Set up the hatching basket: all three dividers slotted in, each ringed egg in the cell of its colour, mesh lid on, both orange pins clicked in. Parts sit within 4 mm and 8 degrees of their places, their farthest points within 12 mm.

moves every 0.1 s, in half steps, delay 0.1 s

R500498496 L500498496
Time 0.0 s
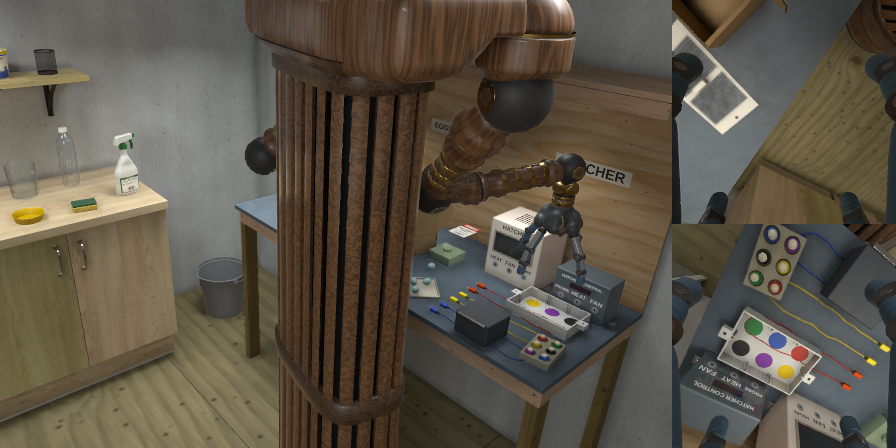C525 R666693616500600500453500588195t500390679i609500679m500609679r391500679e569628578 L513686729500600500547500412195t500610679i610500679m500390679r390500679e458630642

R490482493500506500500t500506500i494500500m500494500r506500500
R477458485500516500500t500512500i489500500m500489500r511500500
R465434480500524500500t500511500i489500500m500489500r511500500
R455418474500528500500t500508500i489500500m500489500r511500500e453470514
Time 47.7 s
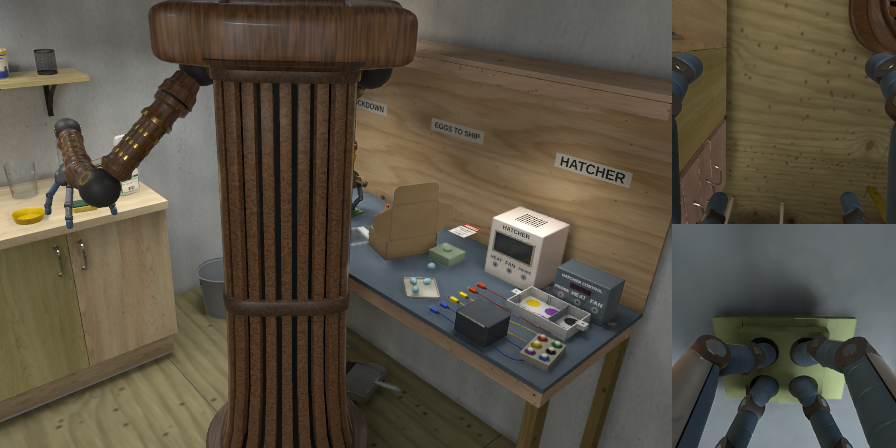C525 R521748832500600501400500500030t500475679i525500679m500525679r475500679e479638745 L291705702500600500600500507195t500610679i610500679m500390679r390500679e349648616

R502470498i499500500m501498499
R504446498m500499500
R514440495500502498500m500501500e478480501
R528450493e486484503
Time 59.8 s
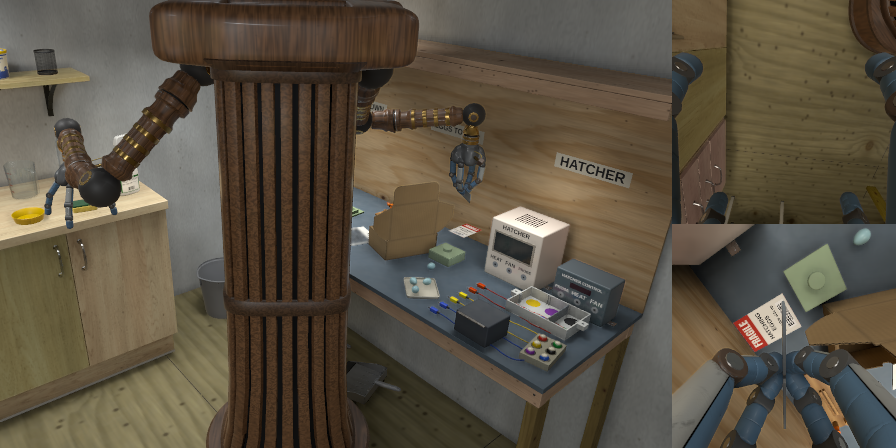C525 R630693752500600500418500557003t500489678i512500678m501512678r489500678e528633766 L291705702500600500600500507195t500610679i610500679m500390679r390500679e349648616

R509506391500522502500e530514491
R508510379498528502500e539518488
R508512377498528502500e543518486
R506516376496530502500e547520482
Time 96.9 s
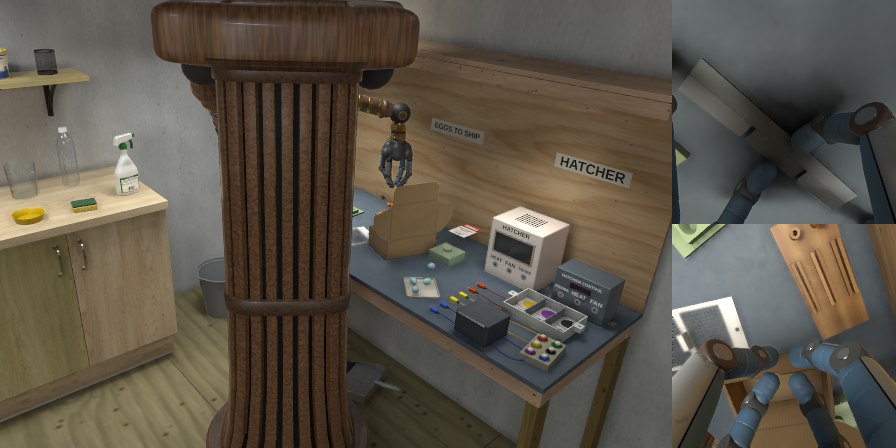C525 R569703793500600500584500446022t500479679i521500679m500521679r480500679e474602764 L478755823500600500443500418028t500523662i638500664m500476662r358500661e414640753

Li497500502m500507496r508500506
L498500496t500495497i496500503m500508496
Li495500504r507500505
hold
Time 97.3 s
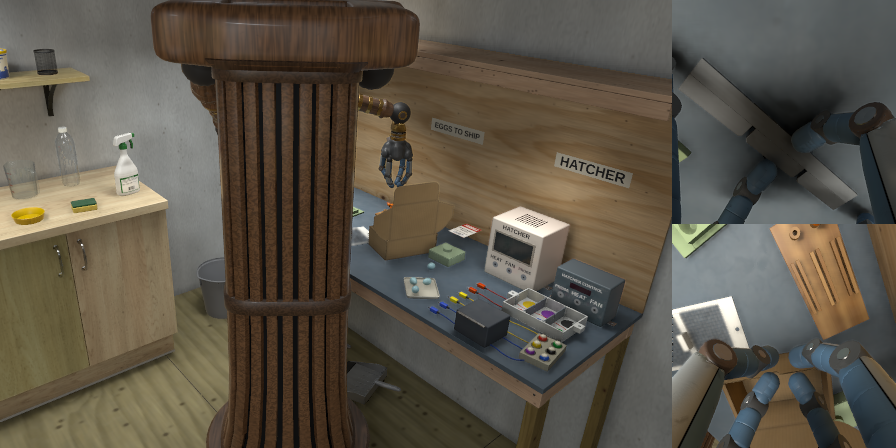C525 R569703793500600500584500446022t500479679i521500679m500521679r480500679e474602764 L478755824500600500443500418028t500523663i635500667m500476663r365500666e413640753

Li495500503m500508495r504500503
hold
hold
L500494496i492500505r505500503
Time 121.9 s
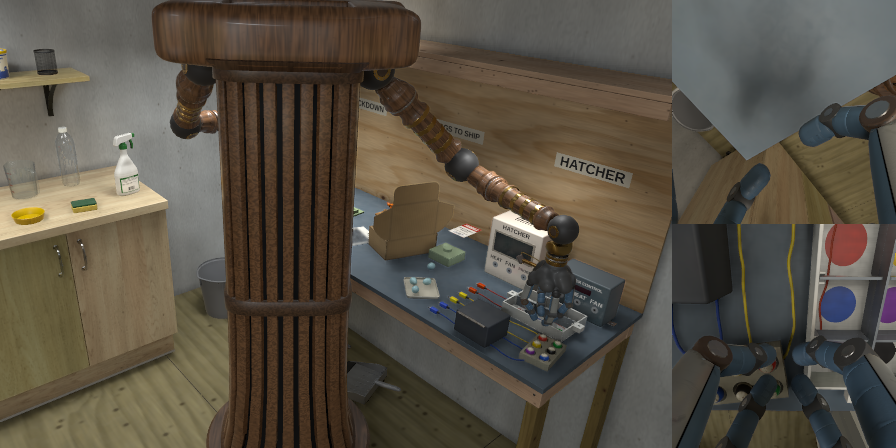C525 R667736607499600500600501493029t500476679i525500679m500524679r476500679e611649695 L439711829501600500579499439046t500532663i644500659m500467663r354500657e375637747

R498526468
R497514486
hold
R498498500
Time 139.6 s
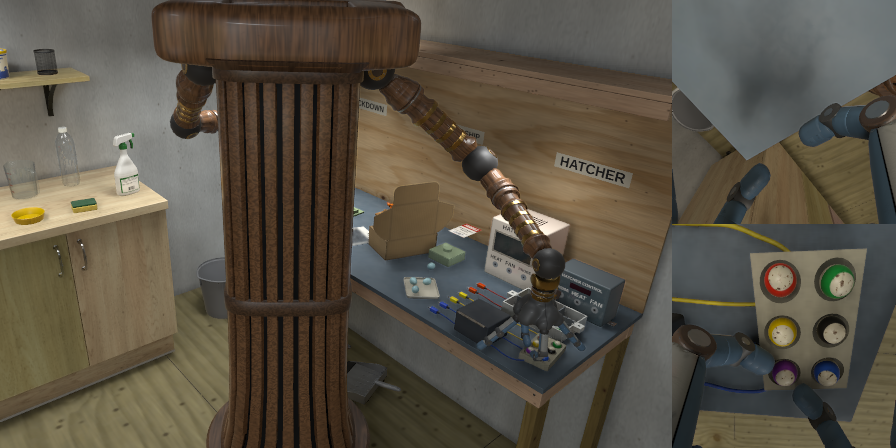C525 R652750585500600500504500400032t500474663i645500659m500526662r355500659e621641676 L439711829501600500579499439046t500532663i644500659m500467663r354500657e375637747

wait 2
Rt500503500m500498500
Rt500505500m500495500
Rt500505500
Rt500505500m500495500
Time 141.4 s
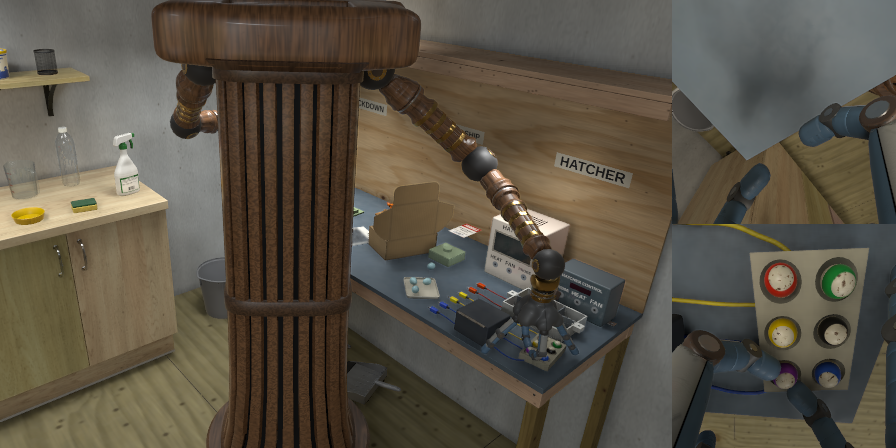C525 R652750585500600500504500400018t500482663i630500671m499519662r372500671e620641676 L439711829501600500579499439046t500532663i644500659m500467663r354500657e375637747

R498490498
R498482498r505500503
R500486498i495500503m502492495r504500502
R498494498i493500504e508492500
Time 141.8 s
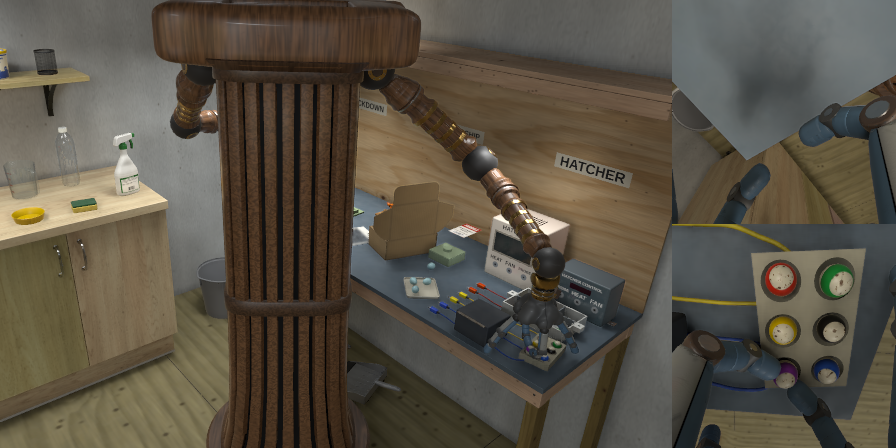C525 R652748585500600500504500400018t500482663i628500671m500519663r378500675e621641677 L439711829501600500579499439046t500532663i644500659m500467663r354500657e375637747

R498498498e506494500
Rr502500501
R498496498i497500501
R498476498
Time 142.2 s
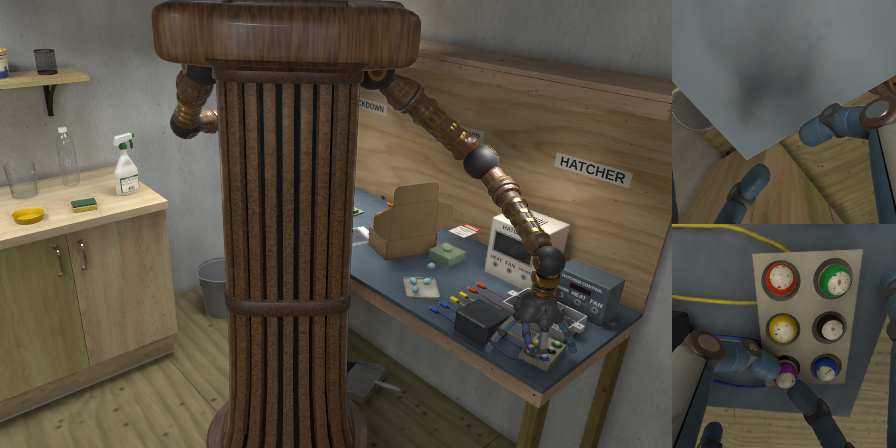C525 R652747585500600500504500400018t500482663i622500675m500519663r381500676e622640677 L439711829501600500579499439046t500532663i644500659m500467663r354500657e375637747

R500456502498496502500
R507452514498484504500t500505497i497500501m501492494r501500500
R513460525498470504500
R518474535496456504500e492506546
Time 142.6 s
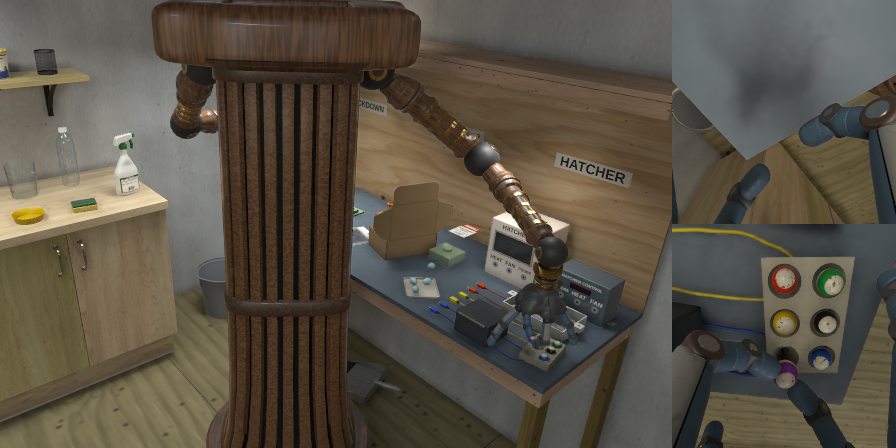C525 R653740586499600499509499400018t500482663i619500676m500519663r383500677e623638681 L439711829501600500579499439046t500532663i644500659m500467663r354500657e375637747

R520488543496446502500i498500501r502500500e485512551
R522496549498444502500
R525500551498444502500
R527504555498444500500
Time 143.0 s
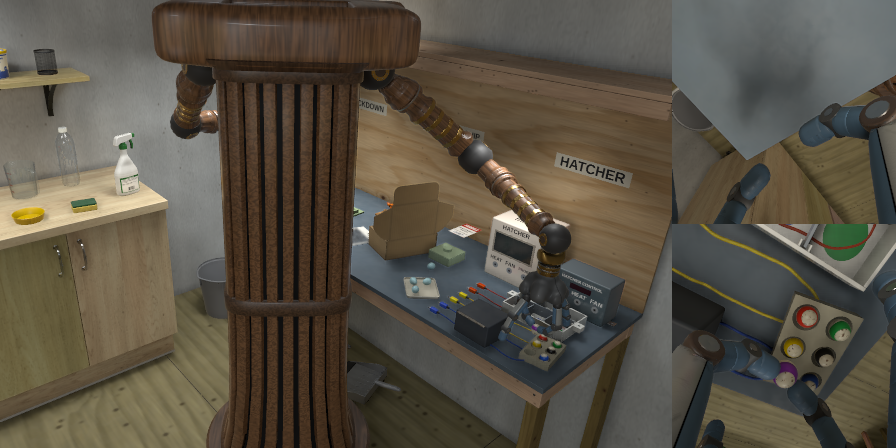C525 R657736596498600495545497411018t500481663i616500677m500519663r385500677e619641691 L439711830501600500579499439046t500532663i644500659m500467663r354500657e375637747

R531502559500442500500e470518546
R535500564500442500500e472514545
R540500572498444500500e468514548
R548500584498448498500e467514552
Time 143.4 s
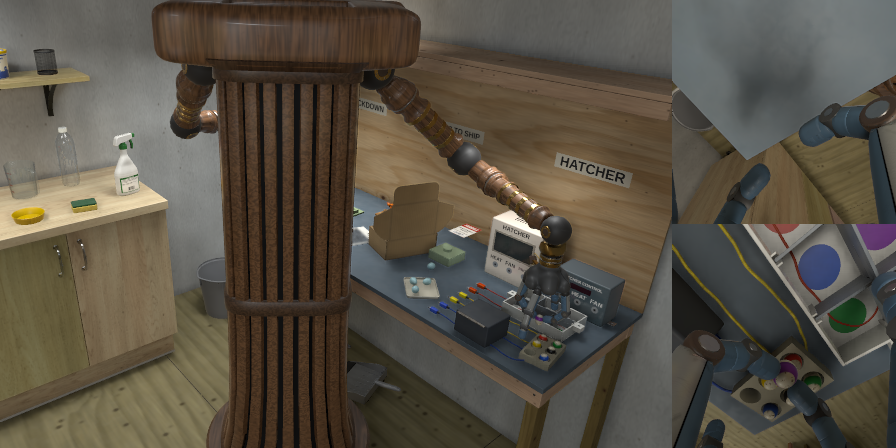C525 R664737609500600493579496439018t500481663i615500677m500519663r385500677e613645701 L439711829501600500579499439046t500532663i644500659m500467663r354500657e375637747

R557496593498452498500e470508550
R559498593498460498500e478502545
R554500587498470498500
R548502570500480498500
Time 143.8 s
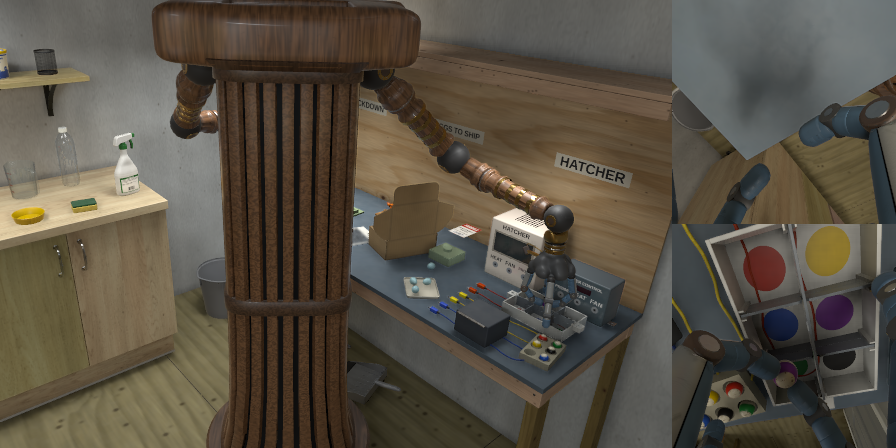C525 R676737629503600491596494471018t500481663i615500677m500519663r385500677e606647711 L439711830501600500579499439046t500532663i644500659m500467663r354500657e375637747

R535502550500488498500
R517502525500494498500
R504500508
R498498498502500500500
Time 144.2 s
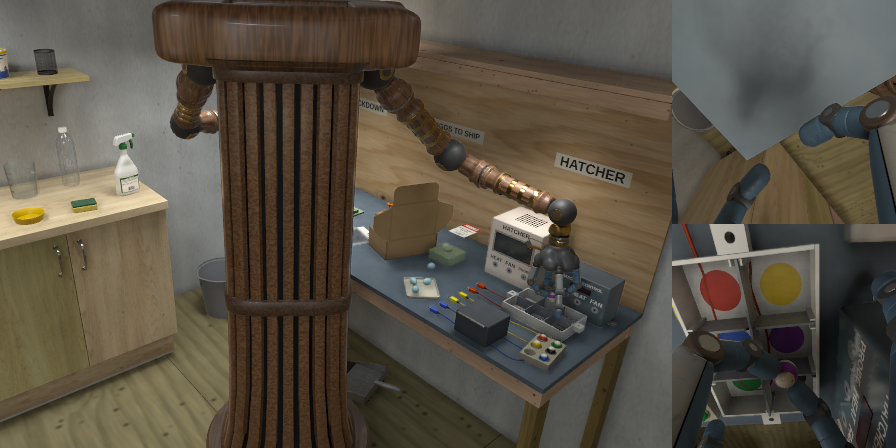C525 R684738641505599490598493482018t500481663i615500677m500519663r385500677e605647715 L439711829501600500579499439046t500532663i644500659m500467663r354500657e375637747

R498498496
hold
hold
hold
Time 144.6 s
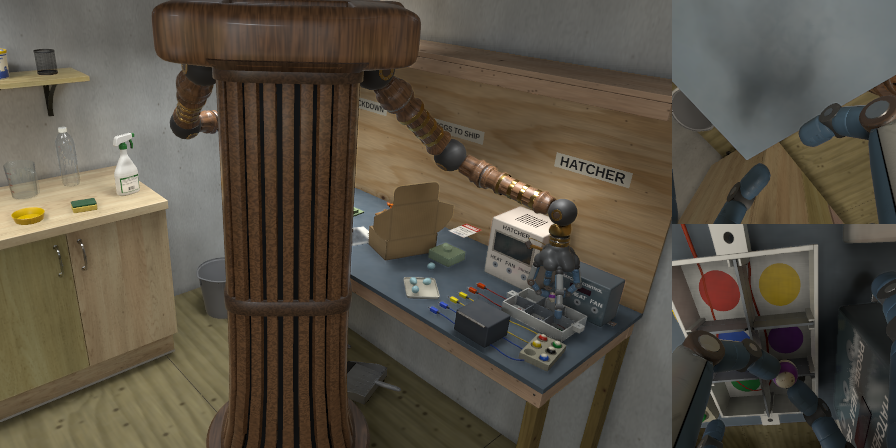C525 R684738641505599491598493482018t500481663i615500677m500519663r385500677e605647714 L439711829501600500579499439046t500532663i644500659m500467663r354500657e375637747

R498518498
R498536498
R498540496m502493495e498506490
R500530498
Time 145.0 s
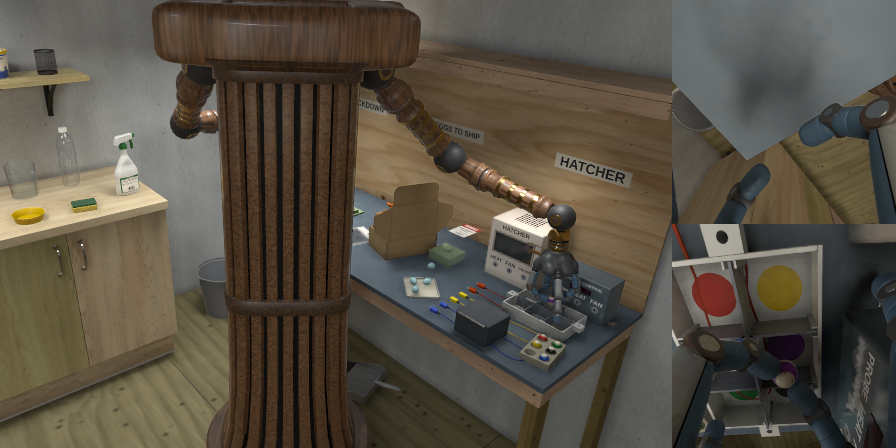C525 R684743641505599491598494482018t500481663i615500677m500519663r385500677e604648713 L439711829501600500579499439046t500532663i644500659m500467663r354500657e375637747

R498516498
hold
R498498498
hold
Rt500504497m501494496
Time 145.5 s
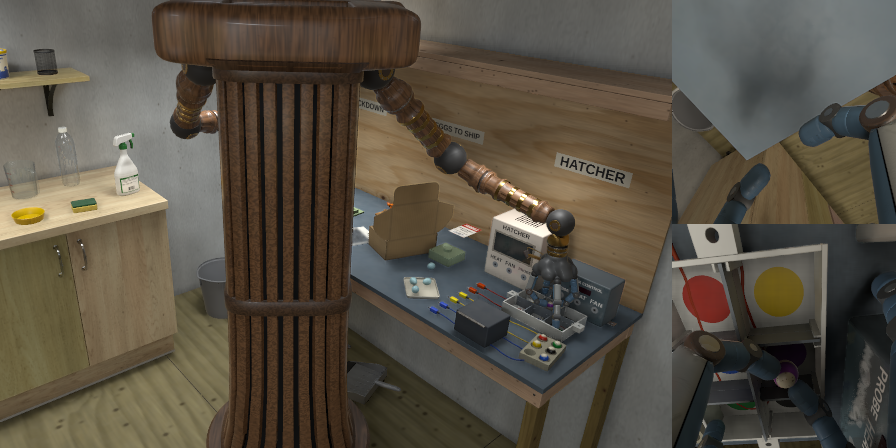C525 R684746641505599491598494482018t500482663i615500677m501519663r385500677e605649711 L439711829501600500579499439046t500532663i644500659m500467663r354500657e375637747

Rt500501499m500498499
Rt500499500m500501500
Rt500498500m500502500
Rt500498500m500502500
Rt500497500m500502500
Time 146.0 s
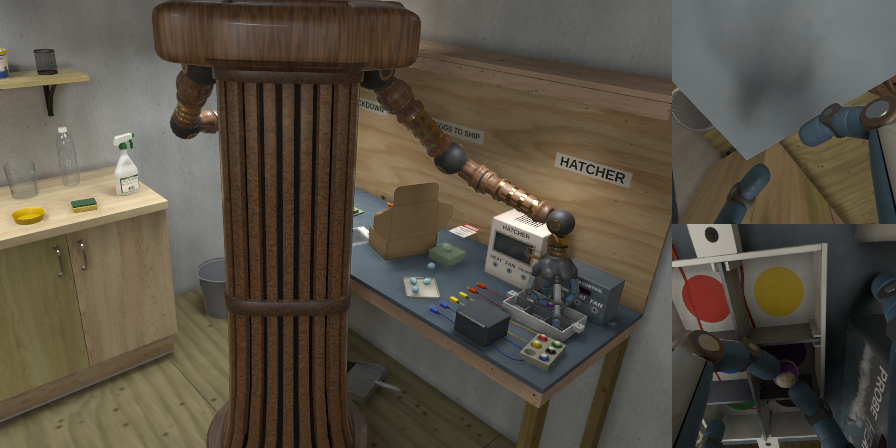C525 R684746641505599491598494482020t500481663i615500677m501520663r385500677e605649711 L439711829501600500579499439046t500532663i644500659m500467663r354500657e375637747

Rt500497500i504500498r496500498
Rt500497501
Rt500497501
Rr497500499
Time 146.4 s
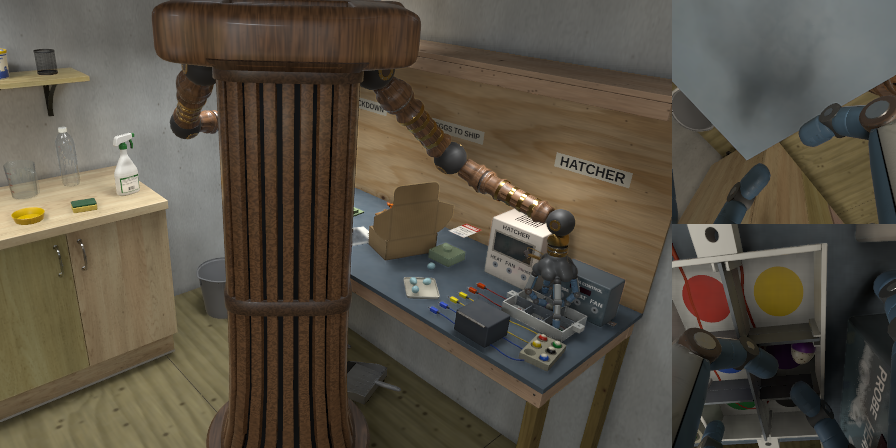C525 R684746641505599491598494482024t500478662i618500676m501522663r384500676e605649711 L439711829501600500579499439046t500532663i644500659m500467663r354500657e375637747

Rr497500499
Rr496499499
Rr496499498
hold
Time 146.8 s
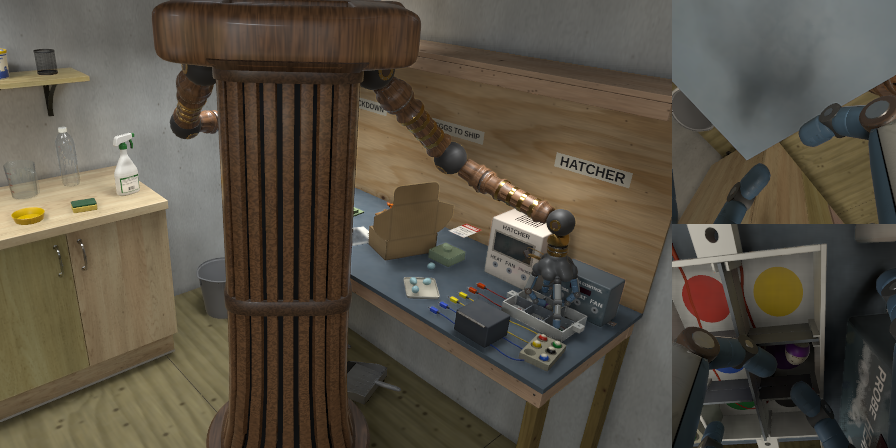C525 R684746641505600491598494482026t500477663i619500675m501522663r383501676e605649711 L439711829501600500579499439046t500532663i644500659m500467663r354500657e375637747

hold
Rr495499498
hold
R496490496t500496501i508500496m500503500r488498494
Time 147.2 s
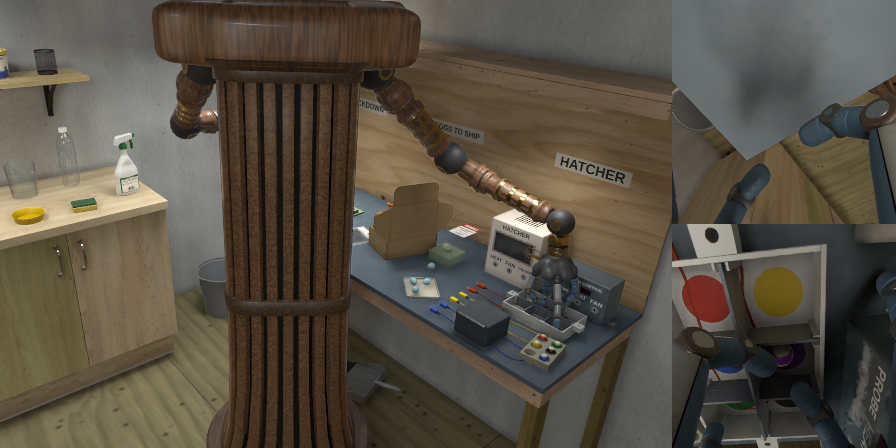C525 R684746641505600491598494482026t500477663i619500675m501522663r383501676e605649711 L439711829501600500579499439046t500532663i644500659m500467663r354500657e375637747

R496470492502500500500t500495501i517500490r483498491
R491454484504502502500t500498500i519500488r473498482
R484458469504504502500i516500489r483501488
R473472445504506502500i511500492r490501492e517492483
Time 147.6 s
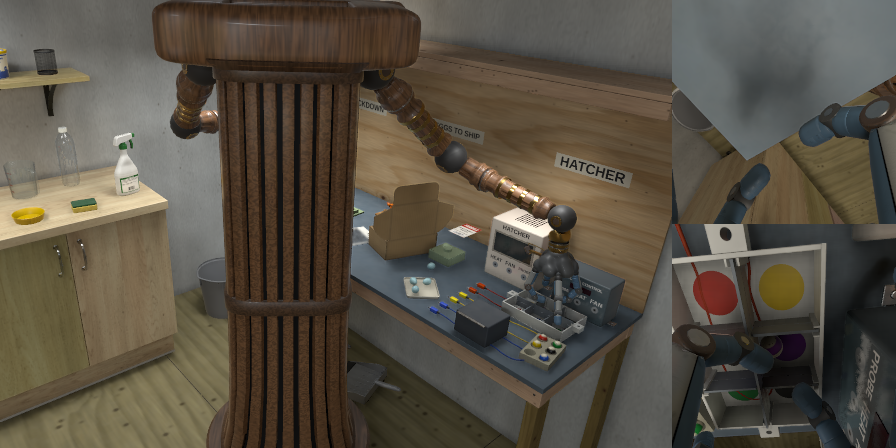C525 R684741640504600493598494482032t500473664i633500667m501525663r365499667e605648712 L439711829501600500579499439046t500532663i644500659m500467663r354500657e375637747

R460486420504512502500i507500494e522494467
R457496406504524502500r498500498
R461502404504536502500
R472504413504546502500i503500497
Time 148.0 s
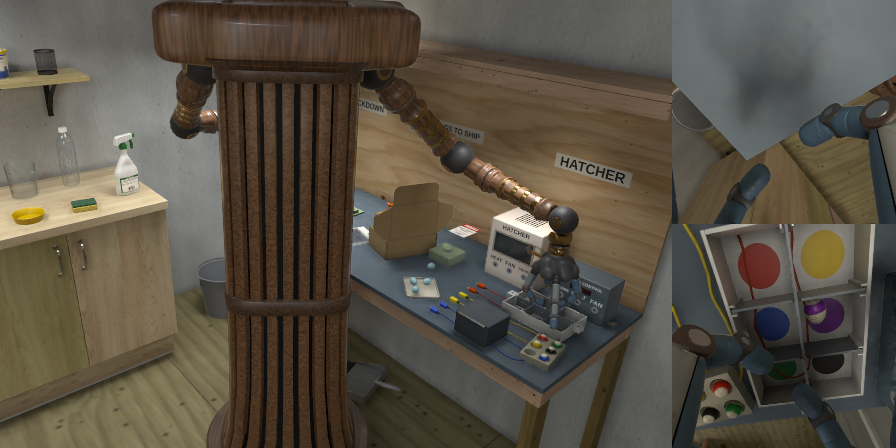C525 R676737624503600495596496471032t500474663i643500660m501525663r355500659e610646705 L439711829501600500579499439046t500532663i644500659m500467663r354500657e375637747

R485504431504552502500i503500497r497500497e536478452
R493502446502552500500e534474460
R498502456500552500500i503500497e528476467
R500502460500554500500i503500497
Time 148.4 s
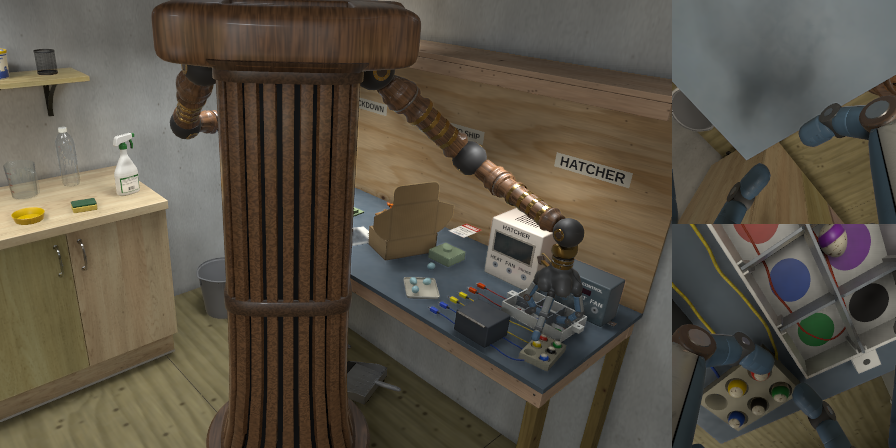C525 R673739609500600498579499438032t500474663i641500662m501525663r357500660e617642694 L439711829501600500579499439046t500532663i644500659m500467663r354500657e375637747

R502504462502554500500i503500497
R502504464502552500500i506500494
R502504466502552498500
R504502468500552498500e519480471
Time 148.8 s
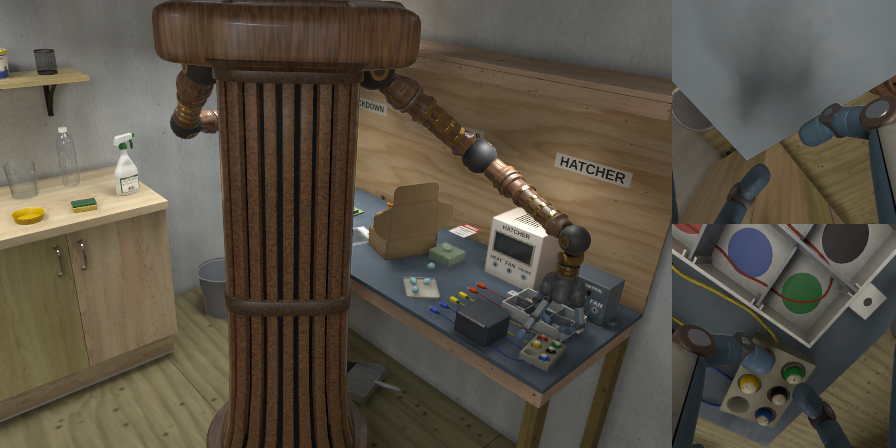C525 R673740601499600499548500412032t500474663i639500664m501525663r357500660e622638685 L439711829501600500579499439046t500532663i644500659m500467663r354500657e375637747

R502504468500552500500e516480469
R503504474500544498500e513484473
R499502486500524498500e505494488
hold
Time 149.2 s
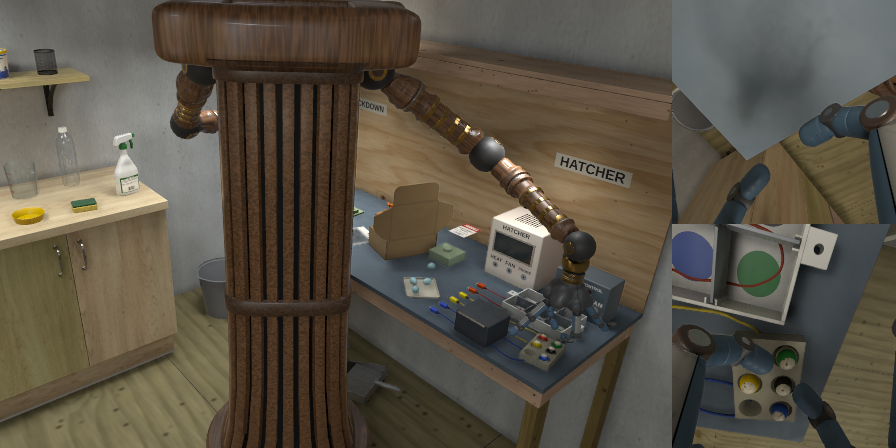C525 R674741594500600500512500401032t500474663i640500663m501525663r357500660e626634678 L439711829501600500579499439046t500532663i644500659m500467663r354500657e375637747

hold
hold
R498520498
R498540496
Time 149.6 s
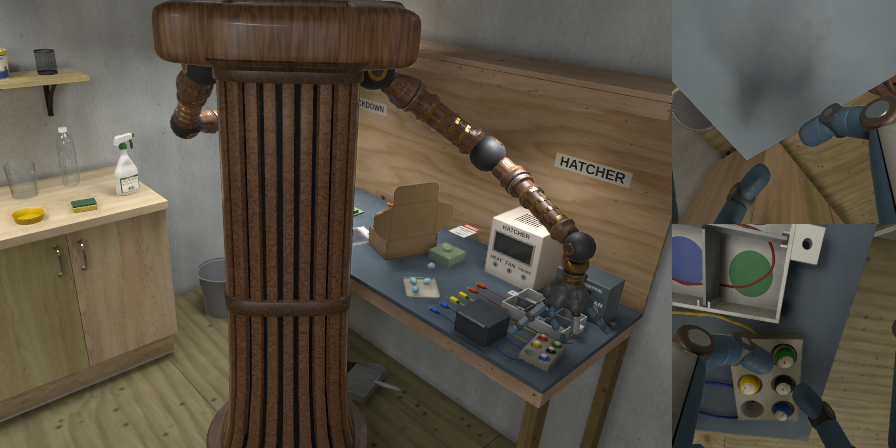C525 R674741594500600500509500400032t500474663i640500663m501525663r357500660e626634678 L439711829501600500579499439046t500532663i644500659m500467663r354500657e375637747

R498544496
R498536496
R498520498
hold
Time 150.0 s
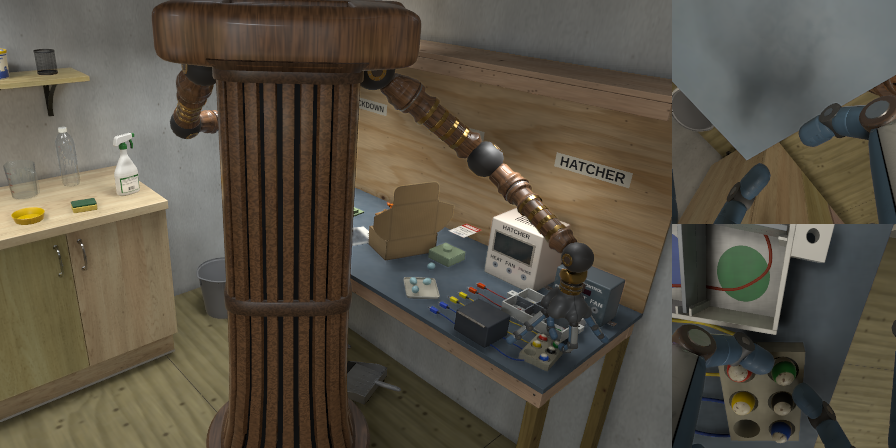C525 R674749594500600500509500400032t500474663i640500663m501525663r357500660e624637674 L439711829501600500579499439046t500532663i644500659m500467663r354500657e375637747

R498500500m499501500
hold
Rt500503500m499497500r497500497
Rt500505500m500495500
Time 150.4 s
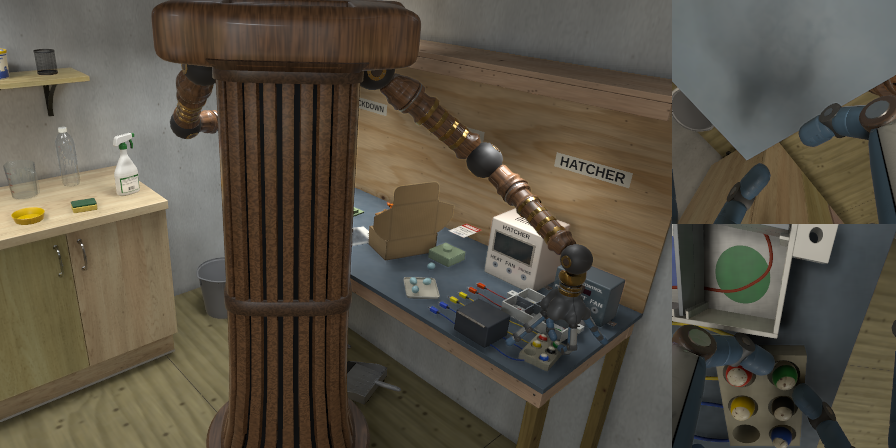C525 R674750594500600500509500400031t500474663i640500663m500525663r357500660e623638674 L439711829501600500579499439046t500532663i644500659m500467663r354500657e375637747

hold
Rt500505500m500495500
R498500498t500504500m500495500
Rt500502500m500498500
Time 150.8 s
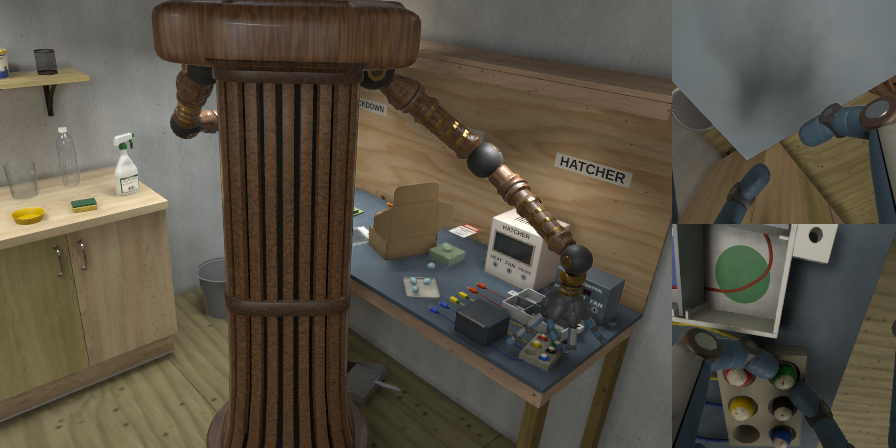C525 R674750594500600500509500400021t500480663i640500663m500520663r357500660e623638674 L439711829501600500579499439046t500532663i644500659m500467663r354500657e375637747

Rt500501499i505500495m500498498r498500498
Rt500503497i502500498m500495495r501500500
Rt500504496i498500502m500492494r505500504
Rt500504497i495500504r507500505
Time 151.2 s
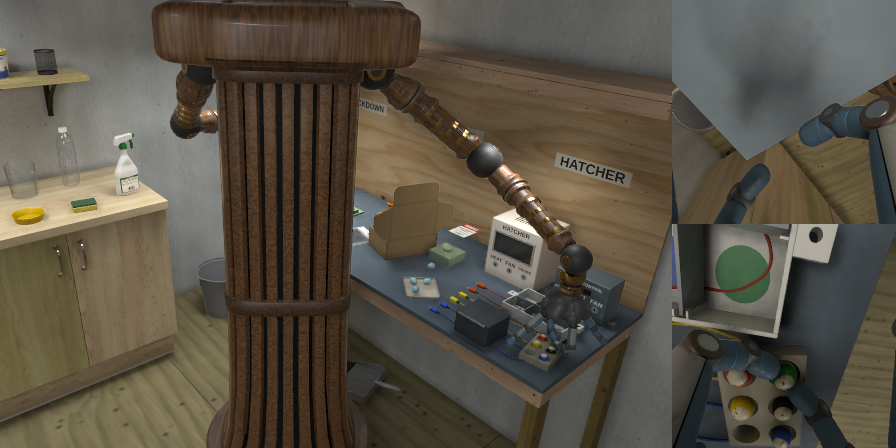C525 R674750594500600500509500400019t500481662i639500663m500519662r359500662e623638674 L439711829501600500579499439046t500532663i644500659m500467663r354500657e375637747

Ri494500504m500493496r506500504
Ri494500504r503500502
Ri494500504r500501500
R498496498i493500505r498500499
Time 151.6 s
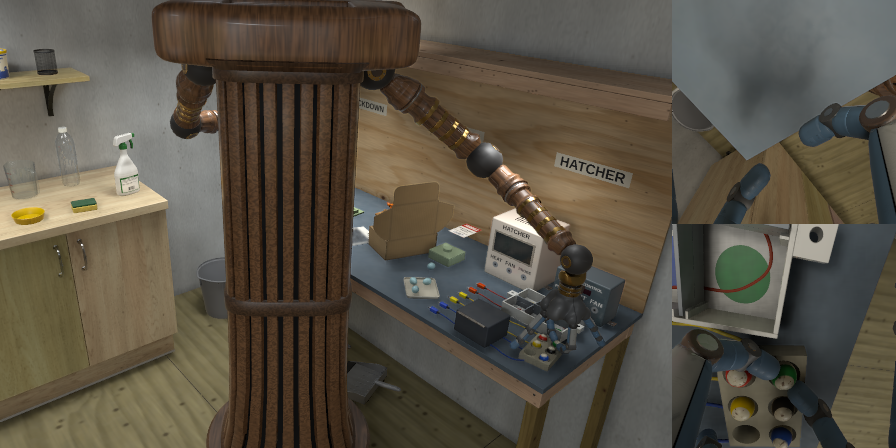C525 R674750594500600500509500400019t500481662i632500669m500519662r372500672e623638674 L439711829501600500579499439046t500532663i644500659m500467663r354500657e375637747

R498478498
R500456500i497500502
R502438506i502500499e521472527
R507432514e520470535
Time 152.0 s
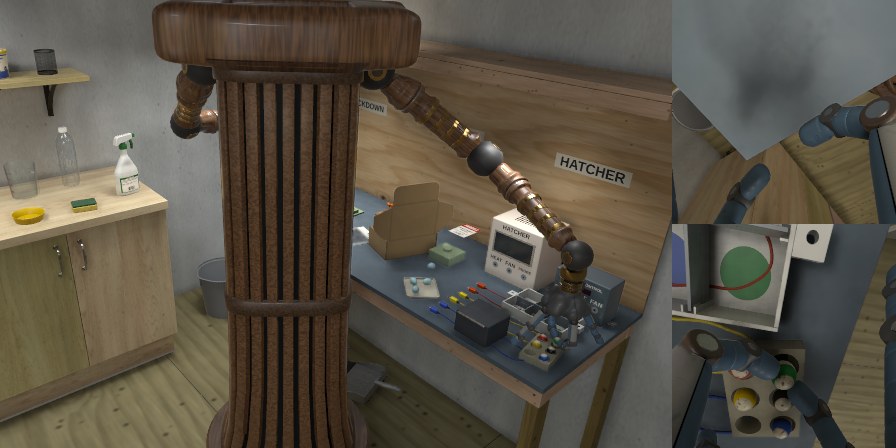C525 R674746594501600500509500400019t500481662i626500673m500519662r371500671e624636677 L439711829501600500579499439046t500532663i644500659m500467663r354500657e375637747

R520442535502504502500e514474541
R529462557502508502500e508480548
R532486573500512502500e501486554
R526504577500516500500e497494552
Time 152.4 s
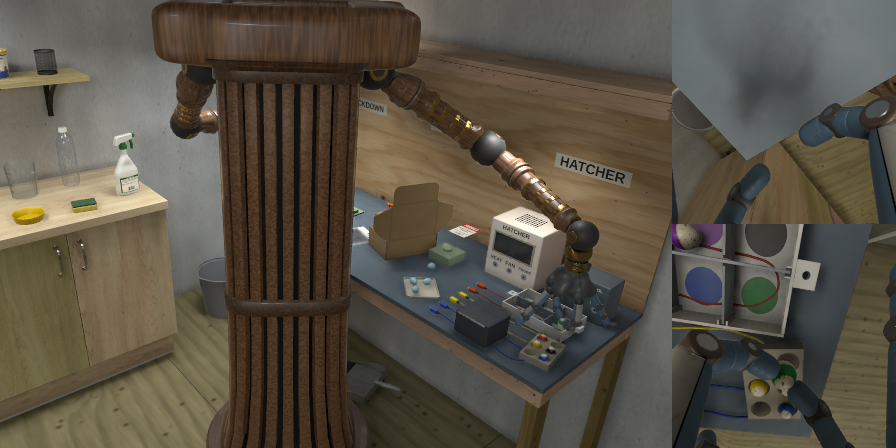C525 R678734602500600500506500400019t500481662i629500671m500519662r371500671e627631686 L439711829501600500579499439046t500532663i644500659m500467663r354500657e375637747

R513522565502514500500
R498530546502510500500
R493520522500506500500
R498504506
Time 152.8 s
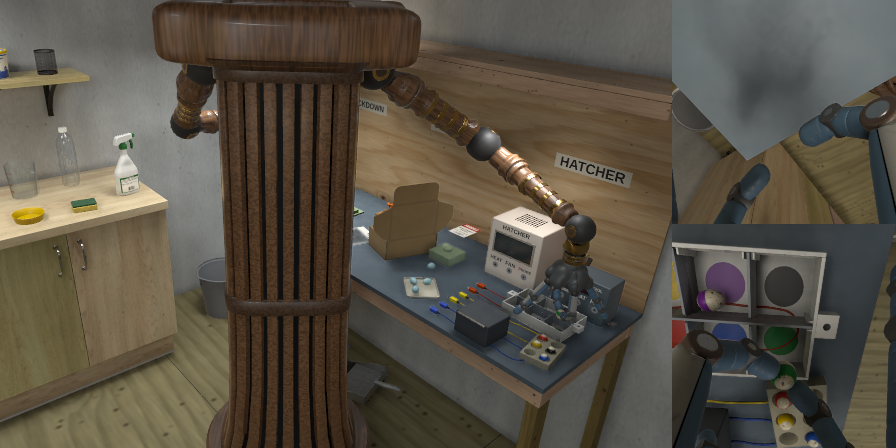C525 R681738616500600500496500400019t500481662i629500671m500519662r371500671e626631695 L439711830501600500579499439046t500532663i644500659m500467663r354500657e375637747

hold
hold
R498518496
R498536498
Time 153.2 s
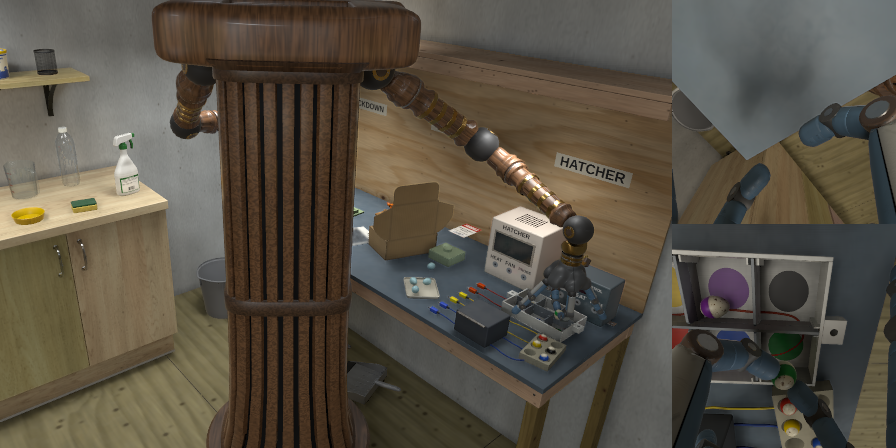C525 R681739617500600500495500400019t500481662i629500671m500519662r371500671e625632696 L439711829501600500579499439046t500532663i644500659m500467663r354500657e375637747

R498540498
R498530498
R498516498
hold
